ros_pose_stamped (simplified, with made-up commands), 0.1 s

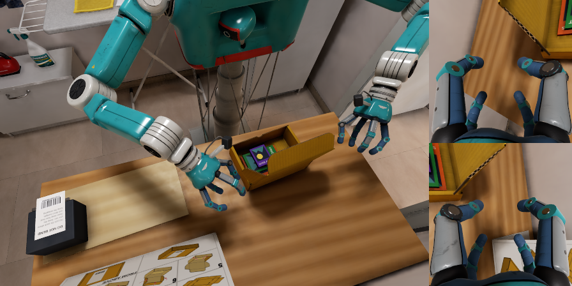R 574 -220 167, 51 54 -66, 73 -68 1, 67, tips 0 -40 124, 40 0 123, 0 40 123, -40 0 124. L 558 156 166, 56 -49 -67, -67 -74 -1, 68, tips 0 40 123, 40 0 124, 0 -41 123, -40 0 124. Base. Camera 723 -302 708, -47 14 -87, 30 95 -1
right_pose: {position: {x: 0.5738, y: -0.2200, z: 0.1666}, orientation: {x: -0.835, y: -0.365, z: -0.378, w: 0.161}}
right_gripper: {position: 0.0672}
right_thumb: {thumb_x: 0.0000, thumb_y: -0.0404, thumb_z: 0.1237}
right_index: {index_x: 0.0401, index_y: 0.0000, index_z: 0.1232}
right_middle: {middle_x: 0.0000, middle_y: 0.0402, middle_z: 0.1232}
right_ring: {ring_x: -0.0404, ring_y: 0.0000, ring_z: 0.1235}
left_pose: {position: {x: 0.5585, y: 0.1556, z: 0.1657}, orientation: {x: 0.852, y: -0.328, z: 0.382, w: 0.142}}
left_gripper: {position: 0.0677}
left_thumb: {thumb_x: 0.0000, thumb_y: 0.0404, thumb_z: 0.1230}
left_index: {index_x: 0.0401, index_y: 0.0000, index_z: 0.1236}
left_middle: {middle_x: 0.0000, middle_y: -0.0407, middle_z: 0.1231}
left_ring: {ring_x: -0.0402, ring_y: 0.0000, ring_z: 0.1235}
base: {forward: 0.0000, left: 0.0000, turn_left: 0.000}

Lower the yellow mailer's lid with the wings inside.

right_pose: {position: {x: 0.5731, y: -0.2101, z: 0.1671}, orientation: {x: -0.832, y: -0.373, z: -0.377, w: 0.164}}
right_thumb: {thumb_x: 0.0000, thumb_y: -0.0405, thumb_z: 0.1237}
right_index: {index_x: 0.0411, index_y: 0.0000, index_z: 0.1232}
right_middle: {middle_x: 0.0000, middle_y: 0.0410, middle_z: 0.1232}
right_ring: {ring_x: -0.0407, ring_y: 0.0000, ring_z: 0.1235}
left_pose: {position: {x: 0.5548, y: 0.1478, z: 0.1662}, orientation: {x: 0.854, y: -0.324, z: 0.382, w: 0.141}}
left_thumb: {thumb_x: 0.0000, thumb_y: 0.0413, thumb_z: 0.1238}
left_index: {index_x: 0.0403, index_y: 0.0000, index_z: 0.1235}
left_middle: {middle_x: 0.0000, middle_y: -0.0406, middle_z: 0.1228}
left_ring: {ring_x: -0.0404, ring_y: 0.0000, ring_z: 0.1235}
base: {forward: 0.0001, left: 0.0000, turn_left: 0.000}
